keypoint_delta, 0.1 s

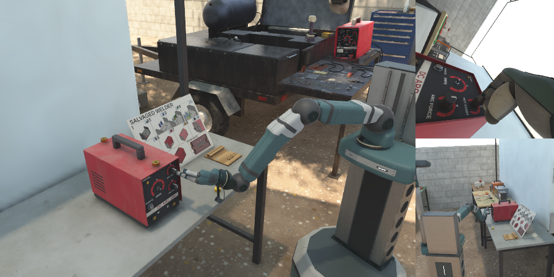R -113 632 964, -95 -11 29, -18 -56 -81, 0, tips 21 44 80, 17 48 125, 6 44 74. Base. Camera 816, -1 46 89, 100 2 0

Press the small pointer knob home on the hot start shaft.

R494500503502500502501500502t500500500i500500500m500500500 B500500501
